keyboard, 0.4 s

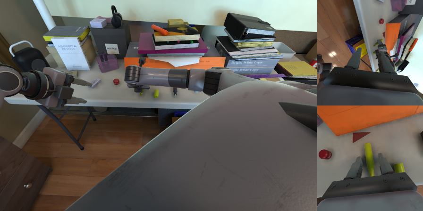R -84 463 562, 3 77 64, 100 0 -5, 48. L -251 315 353, 30 71 63, 35 -70 62, 50. Camera 489, 0 73 68, 100 0 0

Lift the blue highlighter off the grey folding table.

R> d40 r49 s12
